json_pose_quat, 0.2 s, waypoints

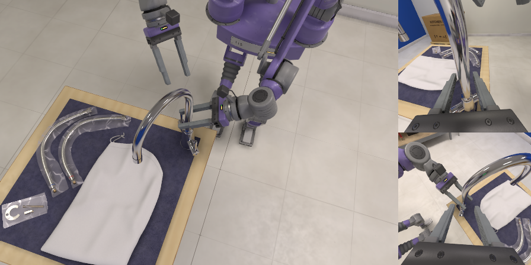R 491 -180 302, 38 44 -81, 75 -66 0, 48. L 536 -147 168, 24 -87 -43, -96 -27 0, 40. Camera 969 5 931, -46 -11 -88, -30 95 4
{"right": {"position": [0.491, -0.180, 0.302], "rotation": [0.127, -0.866, -0.394, -0.279], "gripper": 0.048}, "left": {"position": [0.536, -0.147, 0.168], "rotation": [0.324, 0.673, -0.510, 0.426], "gripper": 0.040}}

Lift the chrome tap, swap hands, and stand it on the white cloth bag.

{"right": {"position": [0.491, -0.180, 0.301], "rotation": [0.126, -0.866, -0.394, -0.281]}, "left": {"position": [0.535, -0.148, 0.176], "rotation": [0.343, 0.652, -0.527, 0.423]}}
